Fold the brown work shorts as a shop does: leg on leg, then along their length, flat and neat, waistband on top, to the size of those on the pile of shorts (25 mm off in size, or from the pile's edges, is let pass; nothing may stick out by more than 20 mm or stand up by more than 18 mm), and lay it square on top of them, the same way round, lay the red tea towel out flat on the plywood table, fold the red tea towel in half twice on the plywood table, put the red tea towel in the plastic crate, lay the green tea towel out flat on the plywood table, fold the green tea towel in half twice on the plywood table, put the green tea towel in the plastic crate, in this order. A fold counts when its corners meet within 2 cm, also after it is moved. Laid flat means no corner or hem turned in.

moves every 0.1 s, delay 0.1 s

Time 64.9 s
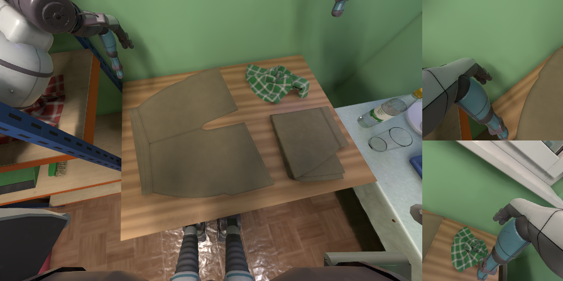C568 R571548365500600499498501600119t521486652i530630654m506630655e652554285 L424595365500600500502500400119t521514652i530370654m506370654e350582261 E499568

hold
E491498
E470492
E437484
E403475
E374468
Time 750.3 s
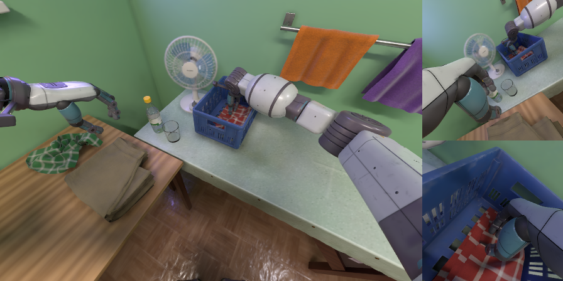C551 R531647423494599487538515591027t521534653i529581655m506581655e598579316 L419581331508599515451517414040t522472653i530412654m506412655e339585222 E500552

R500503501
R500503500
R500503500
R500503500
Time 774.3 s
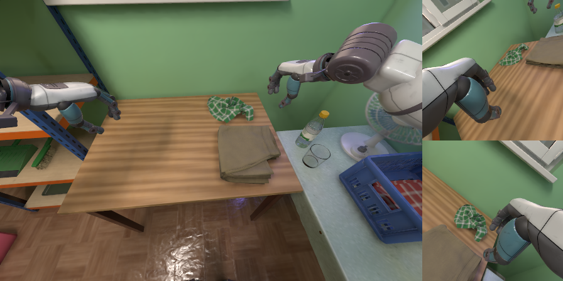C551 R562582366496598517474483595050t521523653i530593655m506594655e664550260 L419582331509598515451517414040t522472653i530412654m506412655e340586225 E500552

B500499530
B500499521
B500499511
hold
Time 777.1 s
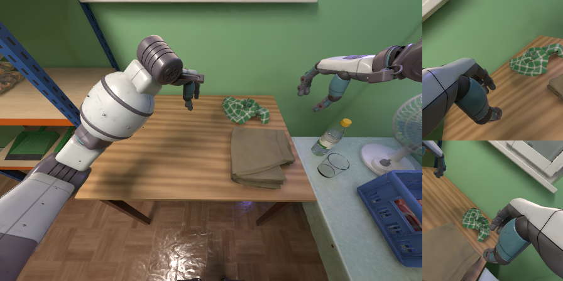C551 R581573351495598517469483593050t521523653i530593655m506594655e672539236 L484595376502600508482508402048t522476653i530408654m506408655e390602295 E500552

R508495494 L542512528500495500500
R508496495500499500500 L541513528499494500500e542498521
R507496495 L541514527499494500500e542496519
R507496496500499500500 L540516526499494500500e541497516
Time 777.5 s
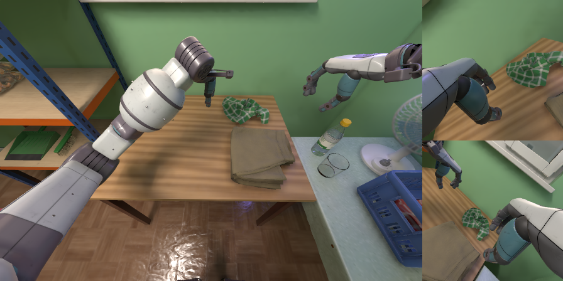C551 R585571349495598517468482593050t521523653i530593655m506594655e673538231 L501600388501600506490506401048t522476653i530408654m506408655e409602305 E500552

R506496495 L540517525500494500500
R506497495 L539518523500494500500
R506497495500499500500 L537519520500494500500
R506499495 L535521518499495500500
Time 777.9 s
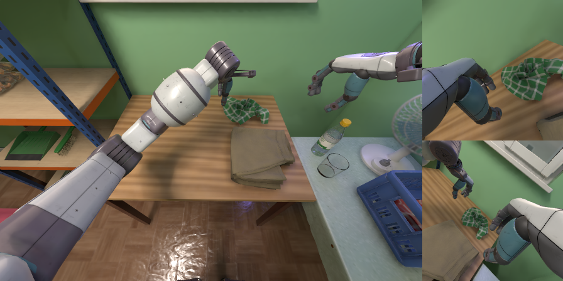C551 R587570347494598517467482593050t521523653i530593655m506594655e673536227 L517607398500600504498504400048t522476653i530408654m506408655e426601311 E500552

R506499495 L534524516499495500500
R506500495 L532529514499495499500e531501502
R505500495 L530534511499496499500
R504500495 L526536510499496499500
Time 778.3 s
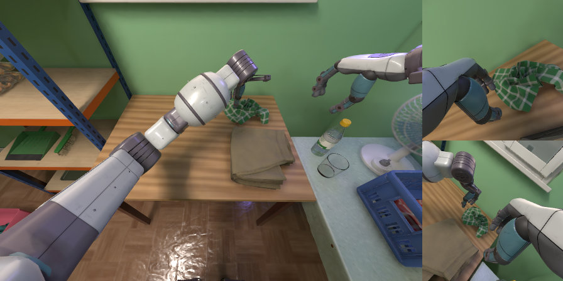C551 R590570345494598517467483593050t521523653i530593655m506594655e674534224 L531617404500600502506502400048t522476653i530408654m506408655e441600314 E500552

R503500496 L524537507499497499500
R503500497 L518532505499497500500
R502500498 L513525503
R501500498 L507515502
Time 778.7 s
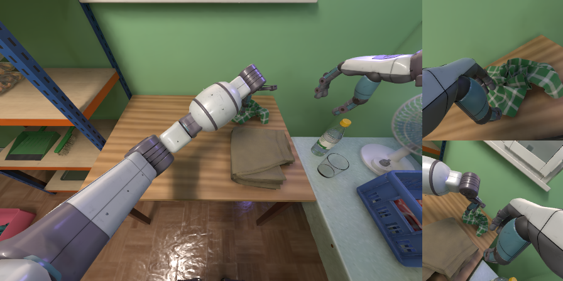C551 R591570343494598517467483593050t521523653i530593655m506594655e674533221 L541630406499600500510500400048t522476653i530408654m506408655e452602313 E500552

hold
hold
hold
L500504500
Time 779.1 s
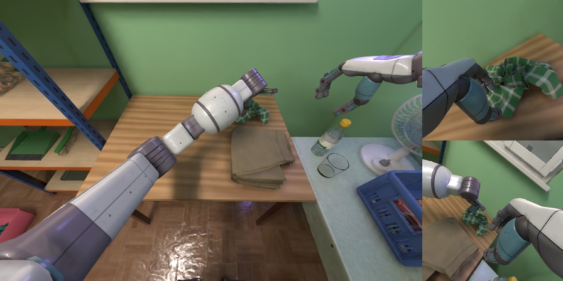C551 R591570343494598517467482593050t521523653i530593655m506594655e674533220 L542632407499600500510500401048t522476653i530408654m506408655e454603312 E500552

L500509500
L500515500
L500517500500499499500e498505497
L500519499
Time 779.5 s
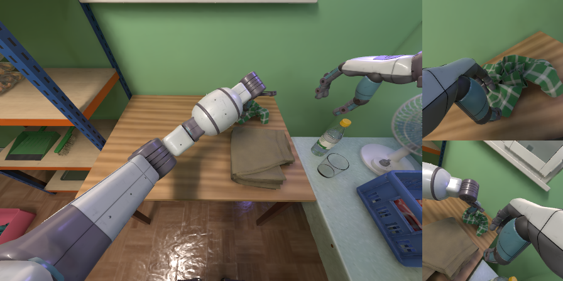C551 R591570343494598517467482593050t521523653i530593655m506594655e674533220 L542636407500600500510500401048t522476653i530408654m506408655e454604311 E500552

L500519499
L500518499
L500515500
L500512500
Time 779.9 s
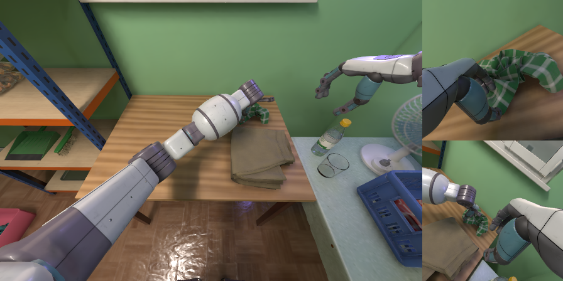C551 R591570343494598517467482593050t521523653i530593655m506594655e674533220 L542643406500600500511500401048t522476653i530408654m506408655e454607309 E500552

L500510500
hold
hold
hold
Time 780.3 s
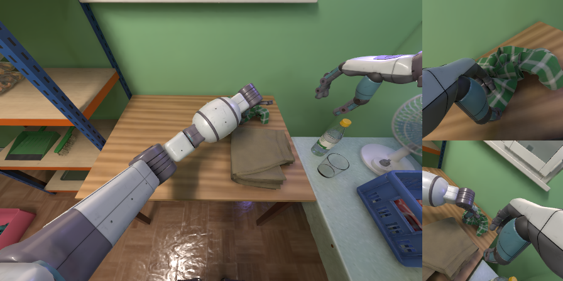C551 R591570343494598517467482593050t521523653i530593655m506594655e674533220 L542646406500600500511500401048t522476653i530408654m506408655e454608308 E500552

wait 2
L500502500
L500506500
L500509500
L500509500
L500507500
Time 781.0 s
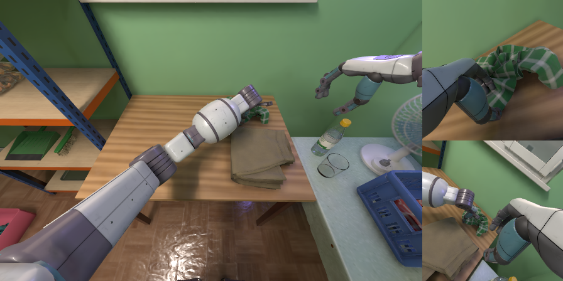C551 R591570343494598517467482593050t521523653i530593655m506594655e674533220 L542648406500600500511500401048t522476653i530408654m506408654e454609308 E500552

hold
L500506500
L500505500
hold
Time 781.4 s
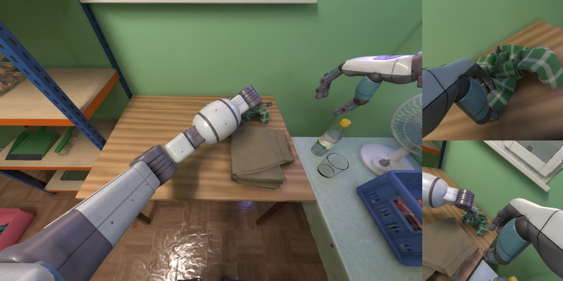C551 R591570343494598517467482593050t521523653i530593655m506594655e674533220 L542649407501600500511500401048t521476653i530408654m506408654e454609308 E500552

L500504500
Lt500501501
hold
Li500500501
hold
L500504500499500500500
Li500500499
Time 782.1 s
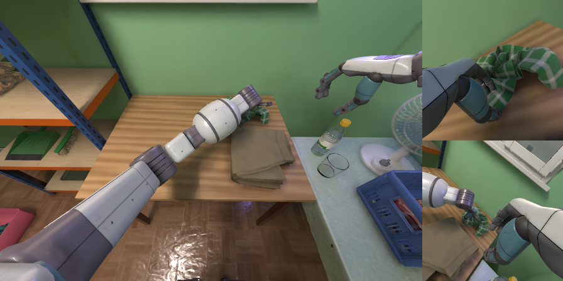C551 R591569343494598517467482593050t521523653i530593655m506594655e674533220 L542648407501600500511500401048t521476654i530408655m506408654e454609308 E500552

hold
Lm501499501
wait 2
Lt500495499i500502500m500503500
Lt500494499i500503500m500505500
Li500503501
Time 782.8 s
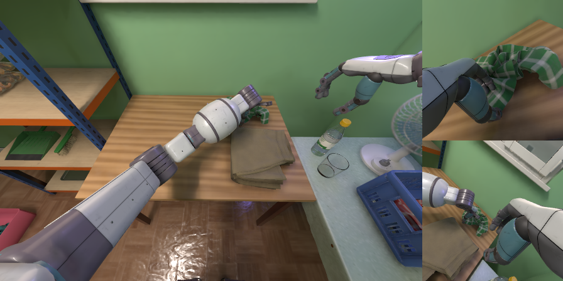C551 R591569343494598517467482593050t521523653i530593655m506594655e674533220 L542648407501600499511499401047t522476654i530409654m506408654e455609308 E500552

Lt500496500i500503500m500505500
Li500504500m500504500
Lt500497500i500505500m500505500
Lt500496500m500504500
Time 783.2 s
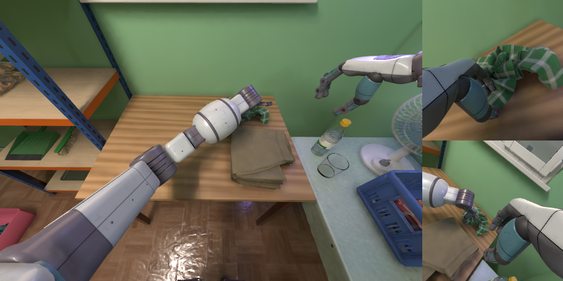C551 R591569343494598517467482593050t521523653i530593655m506594655e674533220 L542648407501600500511500401037t522471653i530412654m506414654e455609308 E500552

Li500505500m500504500
Lt500496500i500505500m500505500
Lt500496500i500506500
Li500506500m500505500
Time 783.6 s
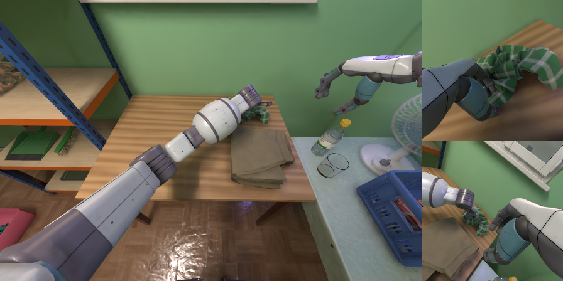C551 R591569343494598517467482593050t521523653i530593655m506594655e674533220 L542648407501600500511500401029t522467653i530416655m506420654e454609308 E500552

Lt499496500i500506500m500505500
Lt499496500i500507499m499505500
Lt500496500i500507499m499505500
Lt500496500i500506500m500505500
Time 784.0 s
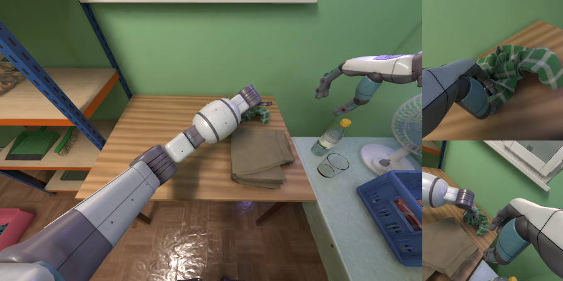C551 R591570343494598517467482593050t521523653i530593655m506594655e674533220 L542648407501600500511500401019t521462653i530421655m506426654e454609308 E500552

Lt500496500i500505500m500505500
Lt500495500i500505500m500505500
Lt500495500i500506500m500505500
Lt500494500i500506500m500506500
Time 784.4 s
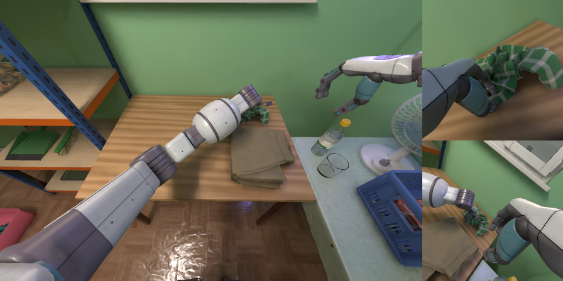C551 R591569343494598517467482593050t521523653i530593655m506594655e674533220 L542648407501600500511499401009t521459653i530427655m506431655e454609308 E500552

L500504499t500494500i500507500m500506500
Lt500494499i500508499m500506499
Lt500498499i500508498m500502499
L500504500t501484495i500511496m501506497
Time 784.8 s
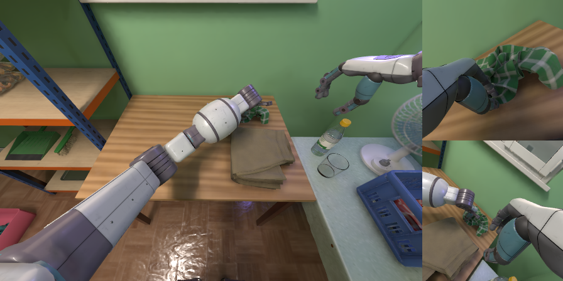C551 R591569343494598517467482593050t521523653i530593655m506594655e674533220 L542648407501600500511499401001t521456654i530433656m505436656e455609308 E500552

Lt503471489i499519492m501511495
Lt505460482i498525487m502515492
Li498525488
hold
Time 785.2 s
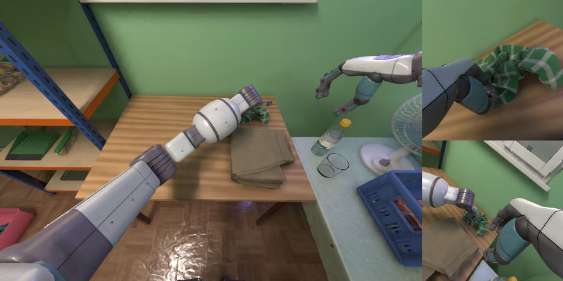C551 R591569343494598517467482593050t521523653i530593655m506594655e674533220 L542648407501600499511499401000t522455654i531435655m506436655e455609308 E500552

hold
hold
hold
hold
hold
hold
L500505499
hold
L500504500
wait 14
L499495501500501500500
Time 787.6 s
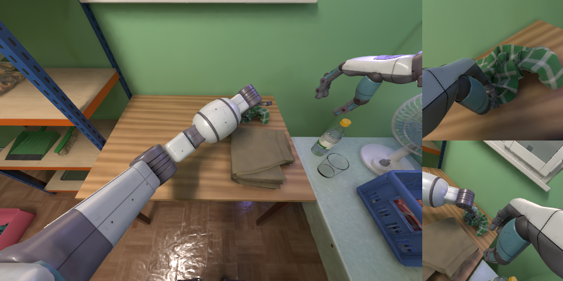C551 R591569343494598517467482593050t521523653i530593655m506594655e674533220 L542648407501600499511499401000t522455654i530435655m509436655e455609308 E500552

L498486502
L497474504502501501500
L495466505503501501500
L493462505
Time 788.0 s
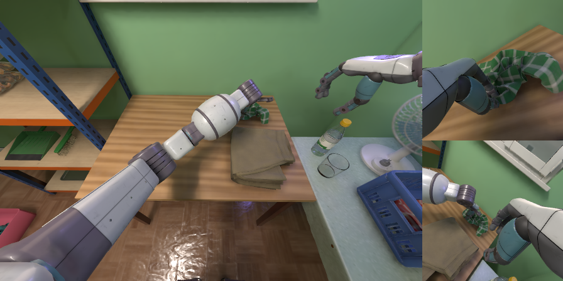C551 R591570343494598517467482593050t521523653i530593655m506594655e674533220 L541641407500600501509501400000t522455654i530435655m509436655e454607309 E500552

R500500500 L492462505502501500500e491486510
L492463505503502501500e489486510
L490464505504502501500e488488509
L489464504504502500500e488489507
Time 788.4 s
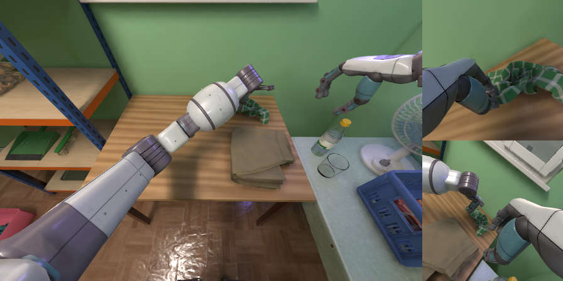C551 R591569343494598517467482593050t521523653i530593655m506594655e674533220 L538626410499600505507505400000t522455654i530435655m509436655e450602313 E500552

L487464504503502500500
L487463505503502500500
L486464505504502500500
L485466505504502500500
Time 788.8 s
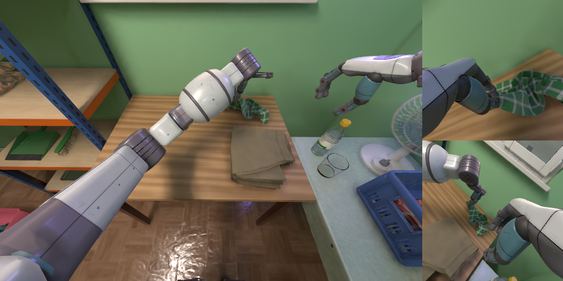C551 R591570343494598517467482593050t521523653i530593655m506594655e674533220 L533611412500599510505510401000t522455654i530435655m509436655e445598316 E500552

L485466505504502500500e485487507
L485464505504502500500
L484464504504502501500
L484465503503502501500
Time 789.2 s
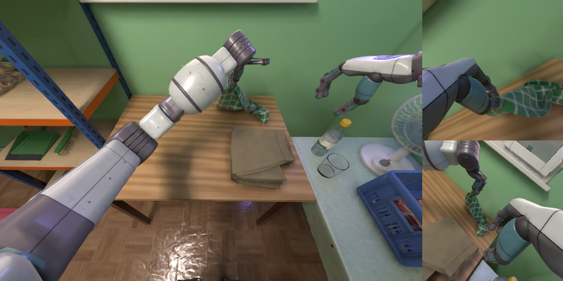C551 R591570343494598517467482593050t521523653i530593655m506594655e674533220 L526597414500599516502516401000t522455654i530435655m509436655e440593318 E500552

L485464503504502500500
L485465502504502500500
L486465501505502500500e485487505
L486465500505502500500e484487504
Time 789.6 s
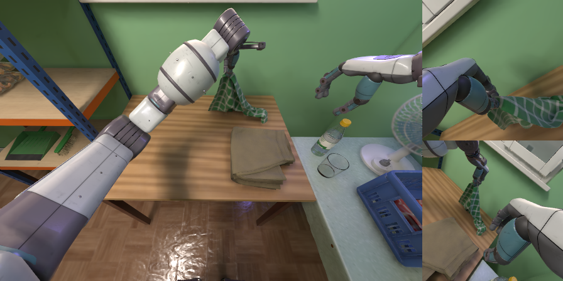C551 R591570343494598517467482593050t521523653i530593655m506594655e674533220 L520582415500598522499522402000t522455654i530435655m509436655e435588320 E500552

L485465500506502499500e484488503
L485464499506502499500
L484465498505502500500
L484465498505502500500
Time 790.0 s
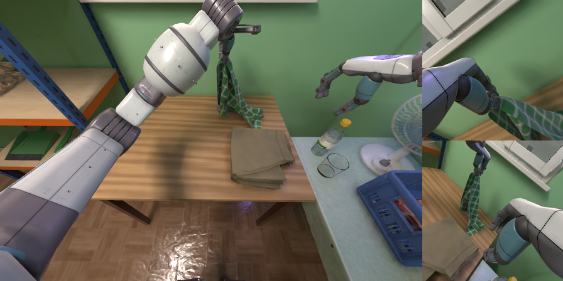C551 R591570343494598517467482593050t521523653i530593655m506594655e674533220 L514568415501595530496530405000t522455654i530435655m509436655e428583321 E500552

L485464498505502500500
L485464497506501499500
L484465496506501500500e485487502
L484466496506502500500e484486501
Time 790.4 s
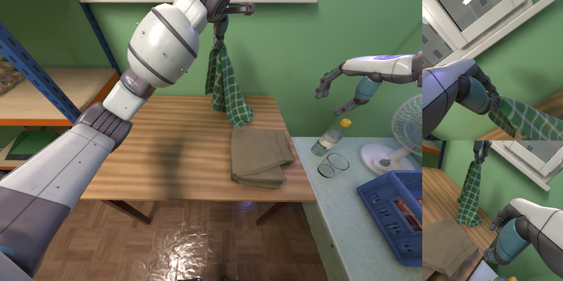C551 R591570343494598517467482593050t521523653i530593655m506594655e674533220 L508553415503593537494537407000t522455654i530435655m509436655e424579322 E500552

L483465497505502500500e485486501
L484465496505502499500e487488501
L484466496505502499500e487489501
L484465496506502500500e488487501
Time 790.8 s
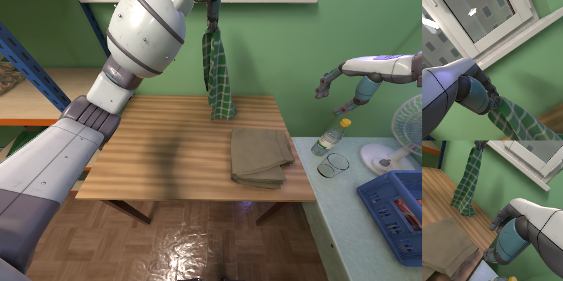C551 R591570343494598517467482593050t521523653i530593655m506594655e674533220 L501539413504590544492544411000t522455654i530435655m509436655e418573323 E500552

L484465495506502500500e488487500
L484466495505502499500e488488500
L483466496505502499500e488488500
L484466495505502499500e488488499
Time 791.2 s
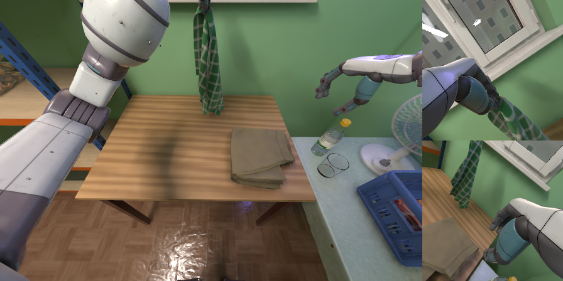C551 R591569343494598517467482593050t521523653i530593655m506594655e674533220 L495524412506586551490551415000t522455654i530435655m509436655e412568323 E500552

L484466494506502499500e488488499
L482465494506502499500e487488498
L483467493505502499500e489489499
L483466492505502499500e488488498
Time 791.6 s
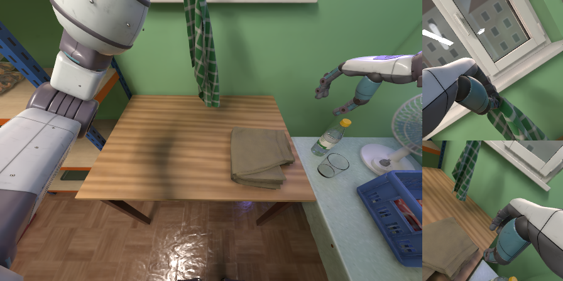C551 R591570343494598517467482593050t521523653i530593655m506594655e674533220 L488511410508582557488558419000t522455654i530435655m509436655e407564322 E500552

L483468492505502499500e487489498
L482466492506502499500
L482467492506502499500
L482467492506502499500
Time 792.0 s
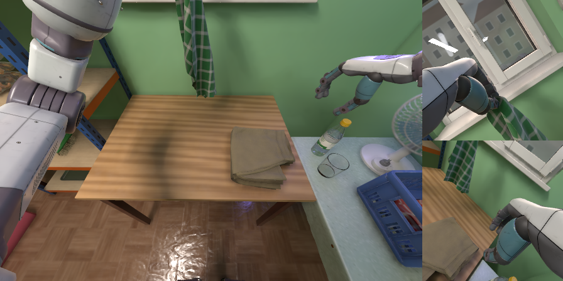C551 R591569343494598517467482593050t521523653i530593655m506594655e674533220 L481497407511577563486564424000t522455654i530435655m509436655e403558322 E500552

L482467491505502499500
L484470491505502499500
L485473492505502499500
L488479494
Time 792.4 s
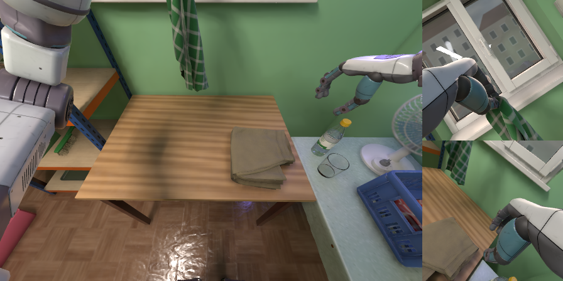C551 R591569343494598517467482593050t521523653i530593655m506594655e674533220 L475484404514572568485569429000t522455654i530435655m509436655e399554321 E500552

L491484495503501500500
L496492498
hold
hold
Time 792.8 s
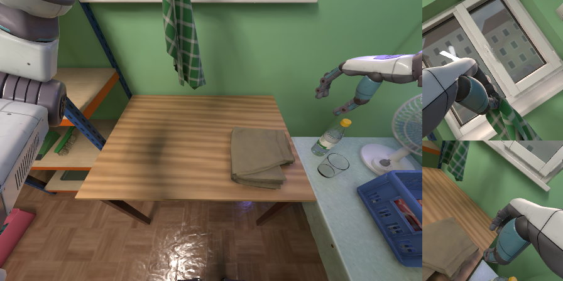C551 R591569343494598517467482593050t521523653i530593655m506594655e674533220 L471478402515570570484572432000t522455654i530435655m509436655e397552320 E500552

hold
hold
hold
hold
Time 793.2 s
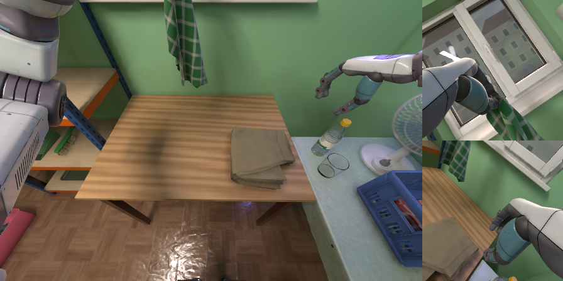C551 R591569343494598517467482593050t521523653i530593655m506594655e674533220 L471478402515570570485572432000t522455654i530435655m509436655e397552320 E500552

hold
hold
hold
hold
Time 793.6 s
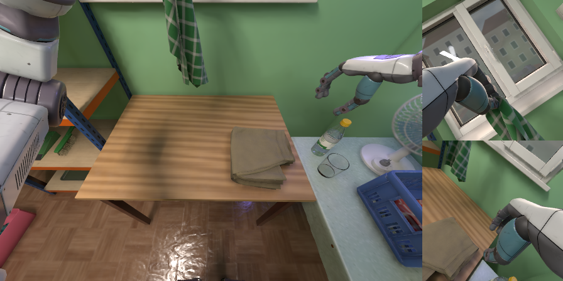C551 R591569343494598517467482593050t521523653i530593655m506594655e674533220 L471478402515570570485572432000t522455654i530435655m509436655e397552320 E500552

hold
hold
hold
hold
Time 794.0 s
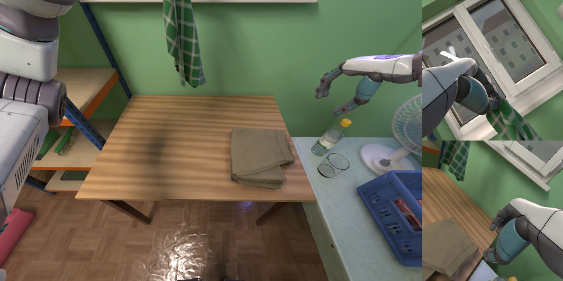C551 R591569343494598517467482593050t521523653i530593655m506594655e674533220 L471478402515570570485572432000t522455654i530435655m509436655e397552320 E500552

hold
hold
hold
hold
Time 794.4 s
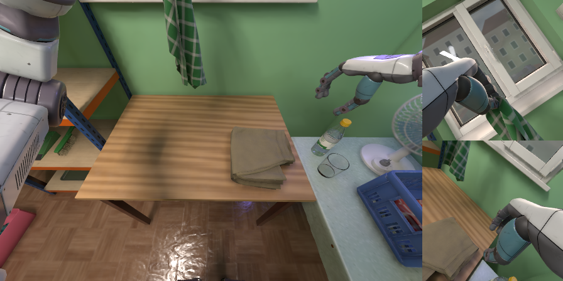C551 R591569343494598517467482593050t521523653i530593655m506594655e674533220 L471478402515570570485572432000t522455654i530435655m509436655e397552320 E500552

hold
hold
hold
hold
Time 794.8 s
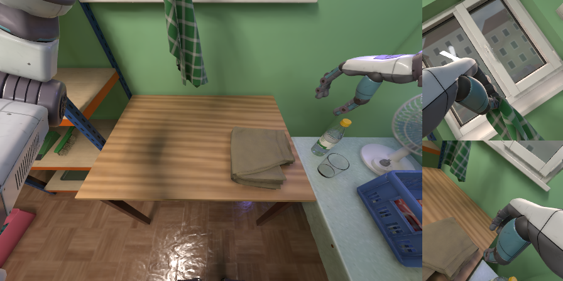C551 R591569343494598517467482593050t521523653i530593655m506594655e674533220 L471478402515570570485572432000t522455654i530435655m509436655e397552320 E500552

hold
hold
hold
hold
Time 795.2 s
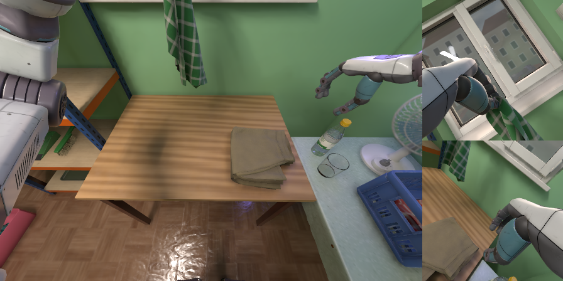C551 R591569343494598517467482593050t521523653i530593655m506594655e674533220 L471478402515570570485572432000t522455654i530435655m509436655e397552320 E500552

hold
hold
hold
hold
